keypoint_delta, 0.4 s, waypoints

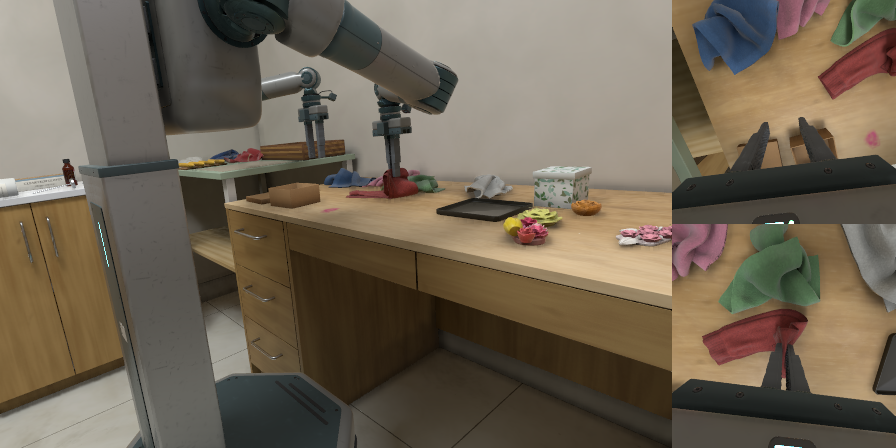R 172 153 1270, 2 100 -1, 57 -2 -82, 7. L -77 85 1459, 0 100 0, 58 0 -82, 54. Base. Camera 962, -2 23 97, 100 9 0

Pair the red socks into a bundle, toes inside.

R465515532530499477532493492 L474498524513499510487500487 B500500500
